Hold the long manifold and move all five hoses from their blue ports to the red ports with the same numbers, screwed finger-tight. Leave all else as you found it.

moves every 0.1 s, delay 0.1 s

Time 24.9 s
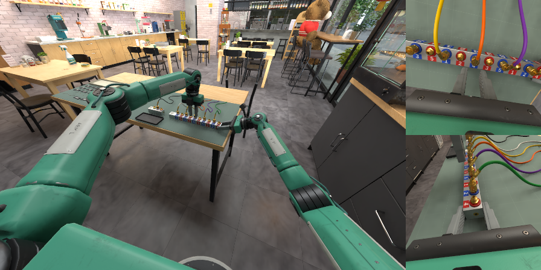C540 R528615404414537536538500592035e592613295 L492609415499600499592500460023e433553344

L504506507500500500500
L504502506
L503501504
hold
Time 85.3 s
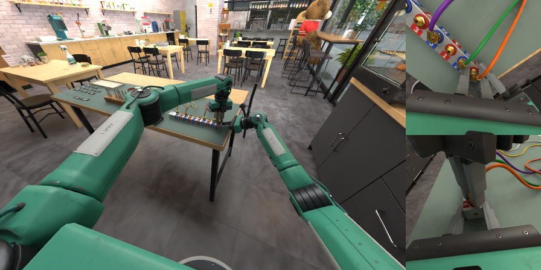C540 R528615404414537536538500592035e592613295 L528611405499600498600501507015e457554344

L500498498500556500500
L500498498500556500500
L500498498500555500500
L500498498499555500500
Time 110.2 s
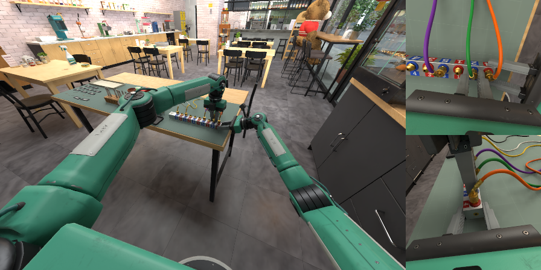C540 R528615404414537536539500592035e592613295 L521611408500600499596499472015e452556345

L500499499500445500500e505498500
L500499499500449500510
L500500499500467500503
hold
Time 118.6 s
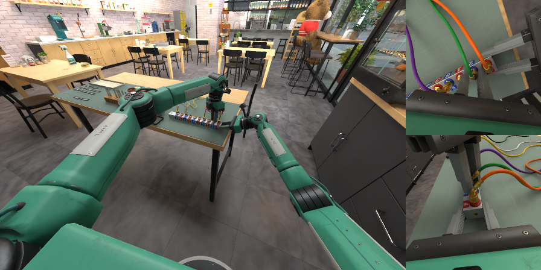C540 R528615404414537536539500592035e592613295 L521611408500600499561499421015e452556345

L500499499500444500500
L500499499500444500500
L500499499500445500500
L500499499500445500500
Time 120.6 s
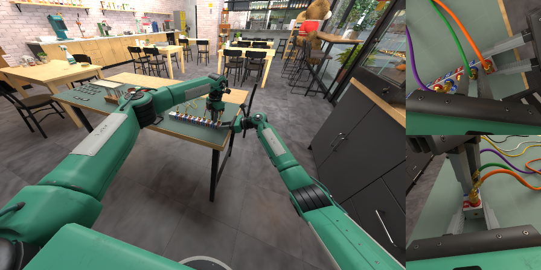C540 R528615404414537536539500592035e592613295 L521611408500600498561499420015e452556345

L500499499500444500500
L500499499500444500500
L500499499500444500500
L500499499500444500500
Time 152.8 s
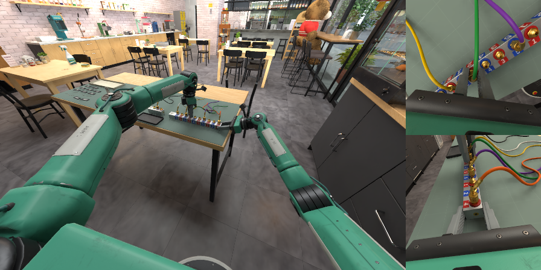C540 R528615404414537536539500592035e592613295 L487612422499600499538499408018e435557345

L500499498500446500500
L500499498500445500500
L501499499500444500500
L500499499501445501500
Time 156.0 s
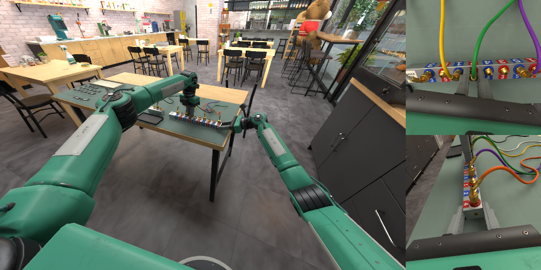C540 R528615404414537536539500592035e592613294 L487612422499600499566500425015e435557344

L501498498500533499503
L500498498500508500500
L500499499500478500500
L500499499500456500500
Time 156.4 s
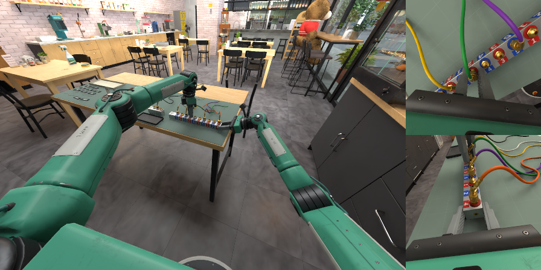C540 R528615404414537536539500592035e592613294 L487612422499600499537499407018e435557345

L500499498500446500500
L500499498500444500500
L500499498500445501500
L500498498500445501500
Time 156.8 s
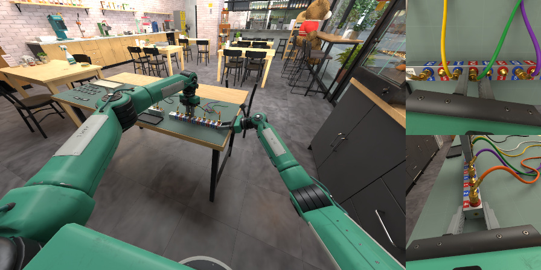C540 R528615404414537536539500592035e592613294 L487612422500600498592500462018e435557345

L501498498501444500500
L500499499501452500492
L500499499500491500500
L500499499500533500493
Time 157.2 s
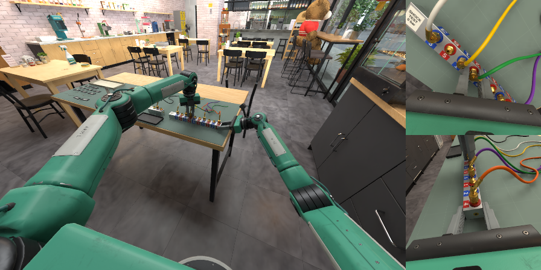C540 R528615404414537536539500592035e592613295 L487612422500600499595501531015e435557345

L500499499500552500500
L500499499500556500500
L501499499500557500500
R499499498 L501499498500557500500
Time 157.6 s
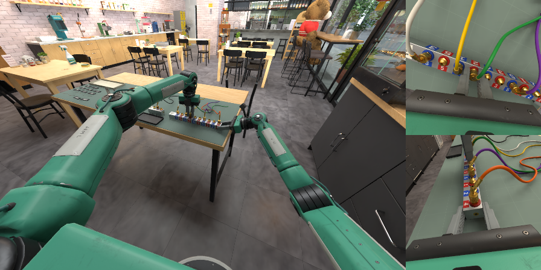C540 R528615404414537536539500592035e592613295 L487612422499600499591500458015e435558345

L501499498500557500500
L501499498500552500510
L502499498499533500503
L501499498500508500500
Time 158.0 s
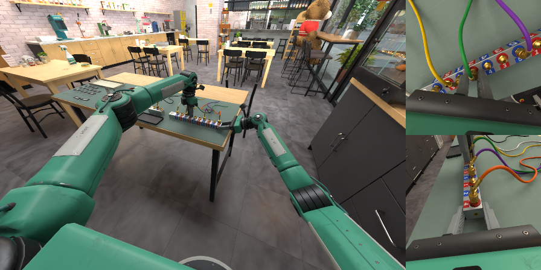C540 R528615404414537536539500592035e592613294 L487612422499600499536499407024e435558345

L500499498500479500500e505498500
L500498498500456500500
L500498498500446500500
L500498498501445500500
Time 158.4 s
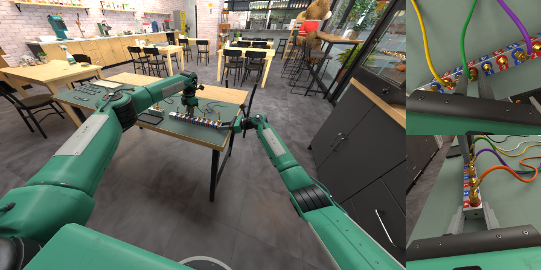C540 R528615404414537536539500592035e592613294 L487612422499600498569499428018e435557345

L500499498501445500500
L500499499500444500500
L500499499500445500500
L500498498500452501492
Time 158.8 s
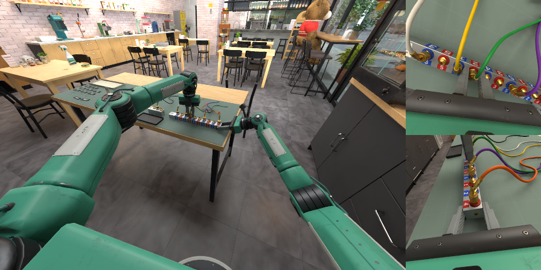C540 R528615404414537536539500592035e592613294 L487612422500600498600500503018e435557345

L500498498500491500500
L500498499500532500492
L500498499500552500500
L501498499500555500493
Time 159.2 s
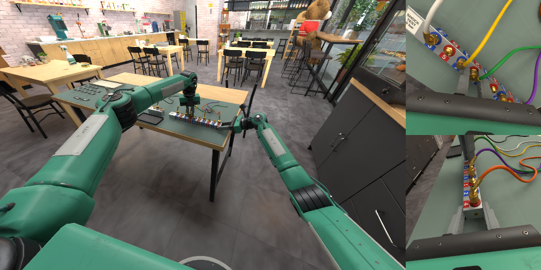C540 R528615404414537536539500592035e592613294 L487612422499600498600501498015e435557345

L501498499500556499500
L501498498500557499500
L501498498500556500500
L501498498500552500510
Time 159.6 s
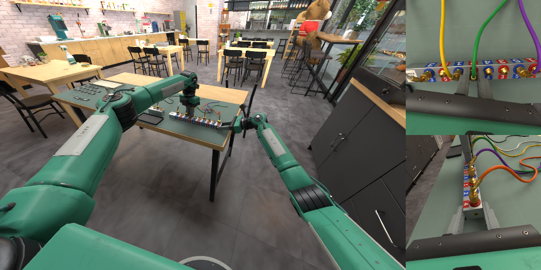C540 R528615404414537536539500592035e592613294 L487612422499600499566500424015e435557345

L502498498500533499503
L501499498500512500500
hold
hold
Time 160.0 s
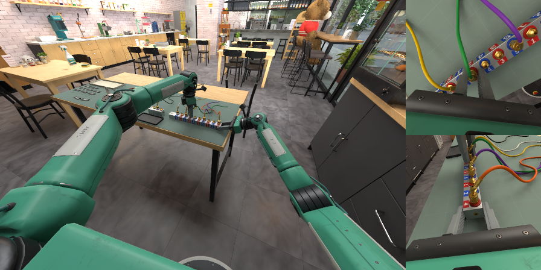C540 R528615404414537536539500592035e592613294 L487612422499600499531499405018e435558345

hold
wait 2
L499498499
L499498499500497500500
L499498499500477500500
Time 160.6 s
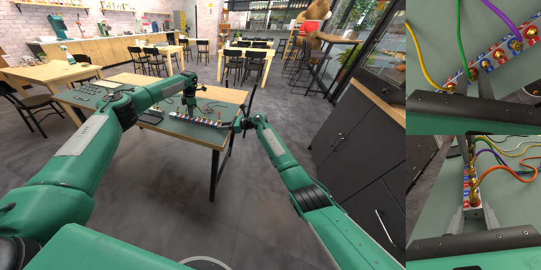C540 R528615404414537536539500592035e592613294 L487612422499600499532499405018e435557345

L500498498500456500500
L500498498500447500500
L500499499501445500500
L500499499501445500500
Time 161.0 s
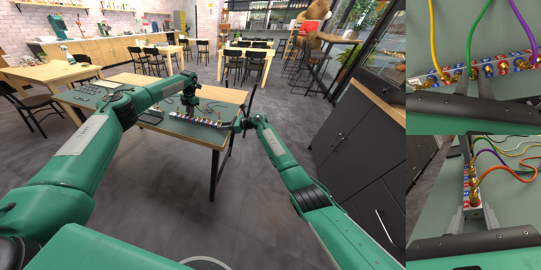C540 R528615404414537536539500592035e592613294 L487612422500600498582499443018e435557345

L500499498500445500500
L500499498500444500500
L500499498500451501492
L500498499500491501500
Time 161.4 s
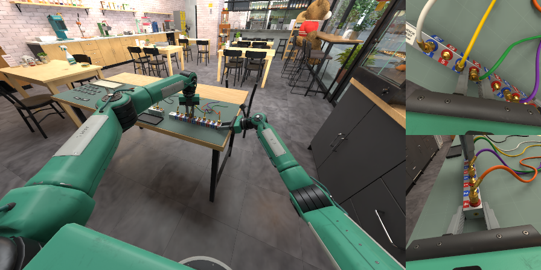C540 R528615404414537536539500592035e592613294 L487612422500600499598501522018e435558345

L500498499500533500493
L500498499500552499500
L500498499500556500500
L500498499500556500500
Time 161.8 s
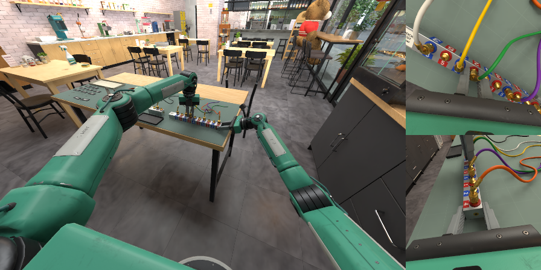C540 R528615404414537536539500592035e592613294 L487612422499600498597500477015e435558345

L500498499500556499500
L500498499500555499500
L501498499500552500510
L501498499500533500503
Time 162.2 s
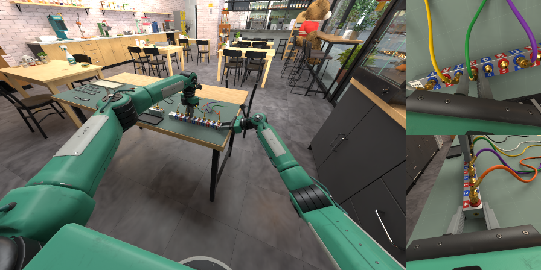C540 R528615404414537536539500592035e592613294 L487612422499600498548499413015e435558345

L500498498500508500500
L500499498500478500500
L500499498500456500500e504498499
L501499498500446500500
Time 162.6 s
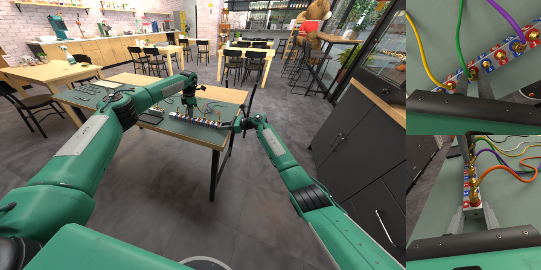C540 R528615404414537536539500592035e592613294 L487612422499600498552499415018e435557345

L500498499501445500500
L500499499501445500500
L500499498500444500500
L500499498500445500500
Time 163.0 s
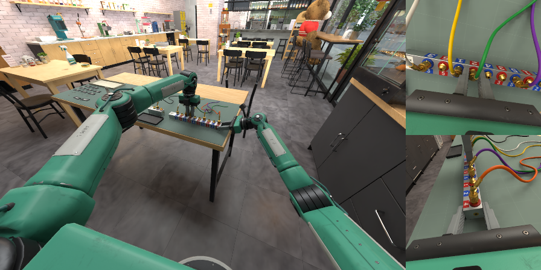C540 R528615404414537536539500592035e592613294 L487612422500600499598500481018e435557345

L500499499500452501492
L500499499500490501500
L501498498500532500492
L500498498500552499500
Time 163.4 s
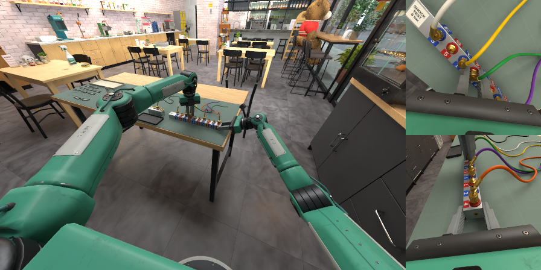C540 R528615404414537536539500592035e592613294 L487612422499600498598501518015e435557345

L500498498500556500500
L500498498500556500493
L500498498500556500500
L500498498500555499500
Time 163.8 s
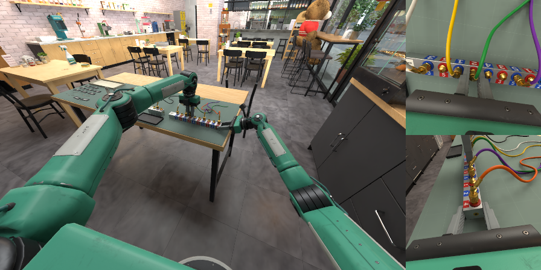C540 R528615404414537536539500592035e592613294 L487612422499600499579500439015e435557345

L500498498499552499510
L500498498499532500503
L501499498500508500500
L501499499500479500500
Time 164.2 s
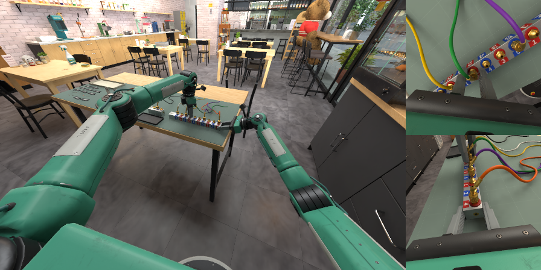C540 R528615404414537536539500592035e592613294 L487612422499600498531499405018e435557345

L500499499500456500500
L500499498501446500500
L500499498501444501500
L500499499500445501500
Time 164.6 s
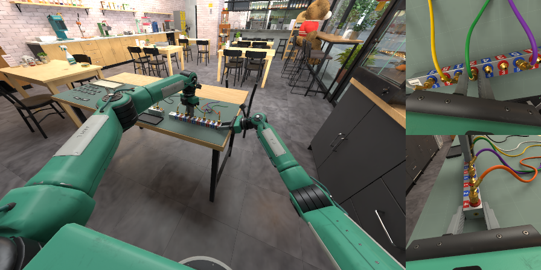C540 R528615404414537536539500592035e592613294 L487612422500600499582500443018e435557345

L500498499500444500500
L500499498500444500500
L500499498500452500492
L501499498500491500500
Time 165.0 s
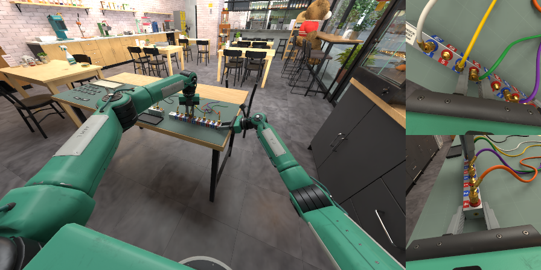C540 R527615404414537536539500592035e592613294 L487612422500600498598501522017e435558345

L500498499500532500500
L500498498500552500493
L500498498500556500500
L500498498500556500500
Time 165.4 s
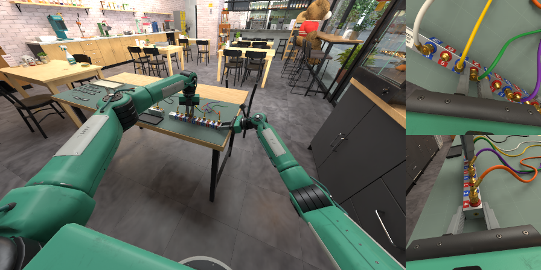C540 R528615404414537536539500592035e592613294 L487612422499600498597500477015e435558345

L501498498500556499500
L501498498500555499500
L501498498500552500510
L500498498500533500503
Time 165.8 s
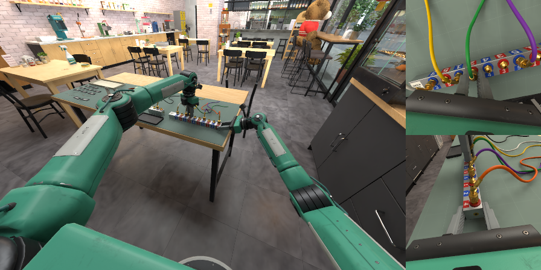C540 R528615404414537536539500592035e592613294 L487612422499600499548499413015e435558345

L501498498500508500500
L500499499500478500500e506499500
L500499499500456500500
L500499499500446500500
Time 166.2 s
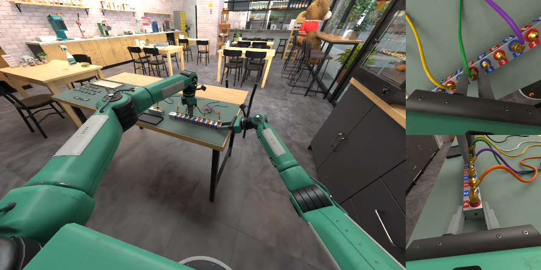C540 R528615404414537536539500592035e592613295 L487612422499600499552499415018e435557345

L500499498500444500500
L500499498500445500500
L500499499501444500500
L500499499501444501500
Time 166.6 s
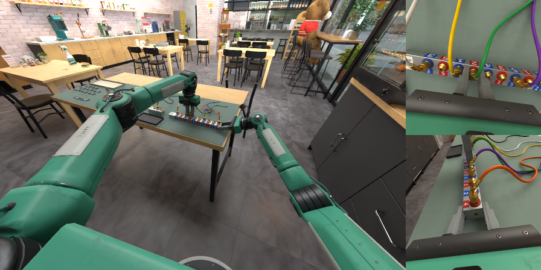C540 R527615404414537536539500592035e592613294 L487612422500600498598500481018e435557345

L500499498500452501492
L501498498500491500500
L501498498500532500500
L500498498500552500500
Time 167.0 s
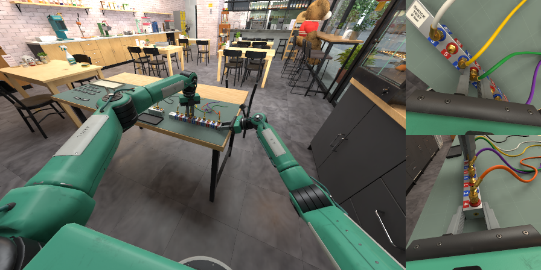C540 R527615404414537536539500592035e592613294 L487612422499600499599501517015e435557345

L500498498500556500493
L500498498499555499500
L500498498499555499500
L501498498500555500500
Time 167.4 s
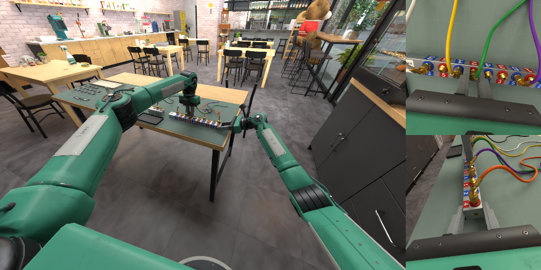C540 R528615404414537536539500592035e592613294 L487612422500600498579499439015e435558345

L501498498500552500510
L501498498500533500503
L500499499500511500500
hold
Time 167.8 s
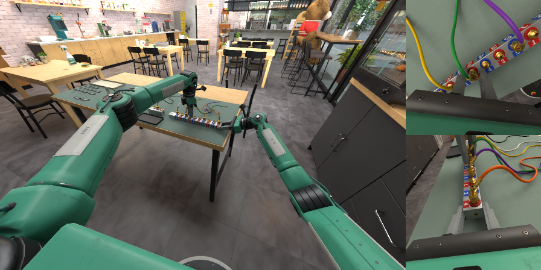C540 R528615404414537536539500592035e592613294 L487612422499600499530499405018e435558345

hold
hold
hold
hold
L500498498
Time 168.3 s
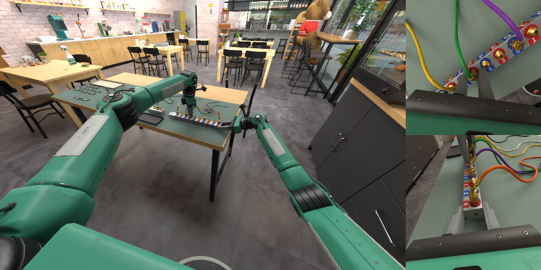C540 R528615404414537536539500592035e592613295 L487612422499600499530499405018e435558345

L500498498500497500500
L500498498500477500500
L500499498500456500500
L500499499501446500500
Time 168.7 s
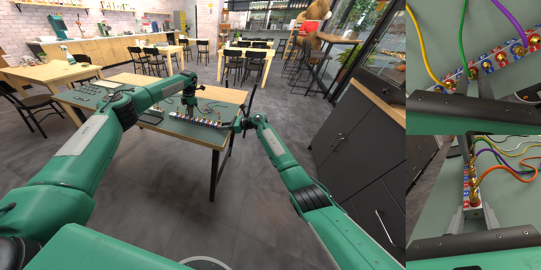C540 R528615404414537536539500592035e592613295 L487612422500600498560499420018e435558345

L500499499501445500500
L500499498500444500500e506496501
L500499498500444500500
L500497499500444501500
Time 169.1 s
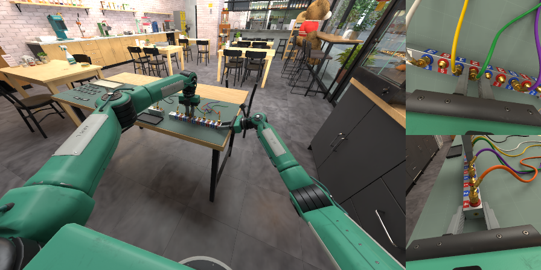C540 R528615404414537536539500592035e592613295 L487611422500600499600500491018e435556345

L500498499500452501492
L500499499500491500500
L500499498500533500500
L500499498500552500500
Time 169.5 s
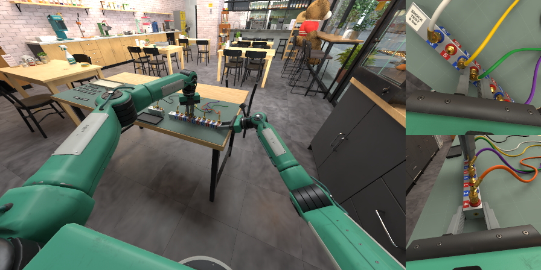C540 R522615406414537536539500592035e586613296 L481611424499600498600501507015e429556346

L500499498500556500493
L500499498500555499500
L500499498500555499500
L500499498500556500500
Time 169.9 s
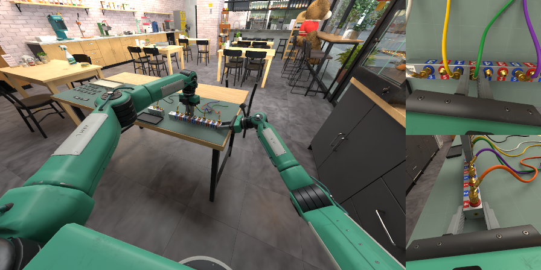C540 R522615406414537536539500592035e586613296 L481611424500600499572499431015e429557346

L500499498500552500510
L500499498499533500503
L500499499500508500500
L501499499500479500500
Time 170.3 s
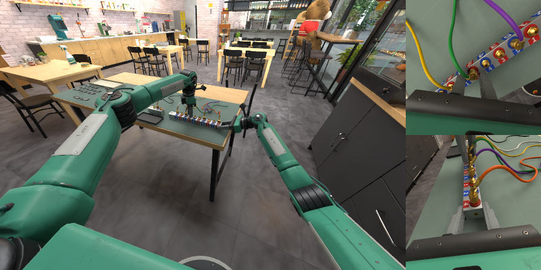C540 R522615406414537536539500592035e586613296 L481612424499600499531499405018e429557346

L500498498500456500500
L500498498500446500500
L500498499501444501500
L501499499500444501500
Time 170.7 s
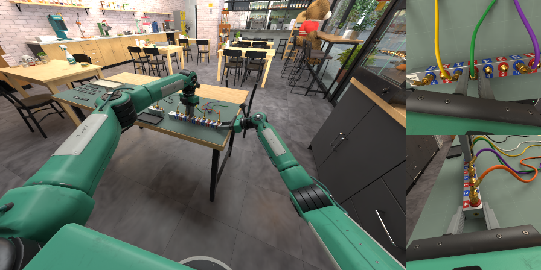C540 R522615406414537536539500592035e586613296 L481611424499600498587500450018e429557346

L501499498500444500500
L500499498501444500500
L500499499501452500492
L500498499500491500500
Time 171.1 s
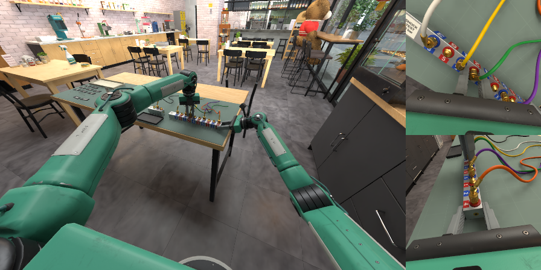C540 R522615406414537536539500592035e586613296 L481612424500600499596501528018e429557346

L500499499500532500492
L500499498500552500493
L500499498500556500500
L500498498500556500500
